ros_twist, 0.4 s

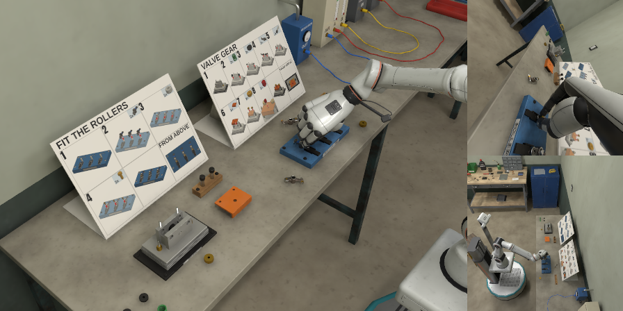R 631 24 55, 43 0 -90, 14 99 7, 0, tips 21 53 177, 23 79 179, 9 62 97, -14 58 87, -31 57 79. Base. Camera -44 1082 1099, 51 -54 -67, -72 -69 0

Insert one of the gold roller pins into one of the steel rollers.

twist: {linear: {x: -0.001, y: 0.001, z: -0.005}, angular: {x: 0.00, y: 0.00, z: 0.00}}
gripper: {position: 0.000}
thumb: {thumb_x: 0.000, thumb_y: 0.000, thumb_z: 0.000}
index: {index_x: 0.000, index_y: 0.000, index_z: 0.000}
middle: {middle_x: 0.000, middle_y: 0.000, middle_z: 0.000}
ring: {ring_x: 0.000, ring_y: 0.000, ring_z: 0.000}
little: {little_x: 0.000, little_y: 0.000, little_z: 0.000}
cmd_vel: {linear: {x: 0.000, y: 0.000}, angular: {z: 0.000}}
